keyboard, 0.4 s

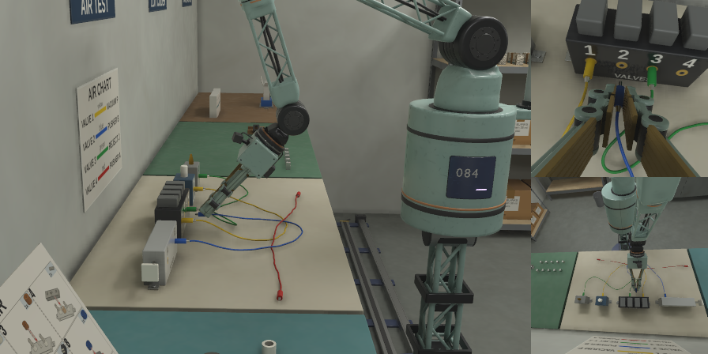R -144 566 1673, -65 76 1, 1 0 100, 11. Base. Camera 1484, 0 27 96, 100 -2 0

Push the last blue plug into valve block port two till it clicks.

> a20 f1 s1 x11
